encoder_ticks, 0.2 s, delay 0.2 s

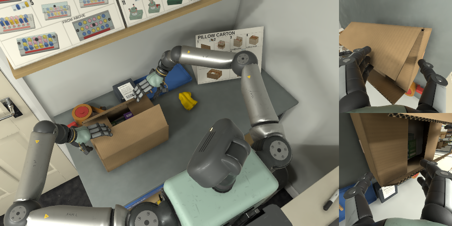R joints 108 23 -121 73 -37 43 66, 658 -30 205, -3 58 -81, -5 81 58, 111, tips 0 -63 145, 23 61 147, 0 66 146, -23 61 147. L joints 102 65 -100 98 -66 33 44, 541 264 204, 4 -58 -81, -4 81 -58, 111, tips 0 63 145, 23 -61 147, 0 -65 146, -23 -61 147. Torso joints 736. Camera -99 259 1258, 49 -27 -83, -48 -88 1
3281,2306,673,2874,1628,2540,2797,111,0,-63,145,23,61,147,0,66,146,-23,61,147,3205,2782,914,3158,1297,2419,2543,111,0,63,145,23,-61,147,0,-65,146,-23,-61,147,736

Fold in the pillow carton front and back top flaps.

3288,2300,664,2878,1618,2540,2792,101,0,-66,145,23,64,147,0,63,148,-23,65,147,3209,2773,911,3150,1287,2408,2545,113,0,66,145,23,-64,147,0,-64,147,-23,-64,147,736
